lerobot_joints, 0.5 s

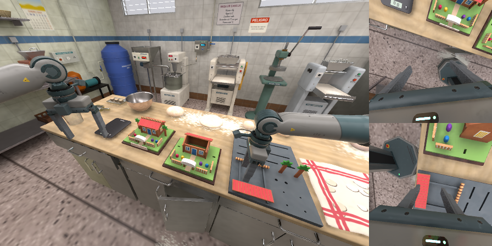R joints 100 63 -103 130 -86 83 0, 442 -307 100, -6 3 -100, 91 -41 -7, 70. L joints 105 57 -89 102 -79 102 -134, 575 365 252, 0 0 -100, 0 -100 0, 128. Torso joints 751. Base. Camera 143 -8 593, 81 -7 -58, -9 -100 0
{"right_j1.pos": 99.6, "right_j2.pos": 63.5, "right_j3.pos": -103.1, "right_j4.pos": 129.9, "right_j5.pos": -85.7, "right_j6.pos": 83.4, "right_j7.pos": -0.3, "right_grip.pos": 55, "left_j1.pos": 105.4, "left_j2.pos": 56.9, "left_j3.pos": -88.6, "left_j4.pos": 102.1, "left_j5.pos": -78.7, "left_j6.pos": 102.0, "left_j7.pos": -133.6, "left_grip.pos": 100, "t1.pos": 750.9, "forward.pos": 0.0, "left.pos": 0.0, "turn_left.pos": 0.0}

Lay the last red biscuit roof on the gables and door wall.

{"right_j1.pos": 95.6, "right_j2.pos": 70.3, "right_j3.pos": -106.0, "right_j4.pos": 140.3, "right_j5.pos": -97.3, "right_j6.pos": 81.7, "right_j7.pos": 3.7, "right_grip.pos": 55, "left_j1.pos": 105.4, "left_j2.pos": 56.8, "left_j3.pos": -88.7, "left_j4.pos": 101.9, "left_j5.pos": -78.7, "left_j6.pos": 102.1, "left_j7.pos": -133.6, "left_grip.pos": 100, "t1.pos": 750.4, "forward.pos": -0.1, "left.pos": 0.0, "turn_left.pos": 0.0}
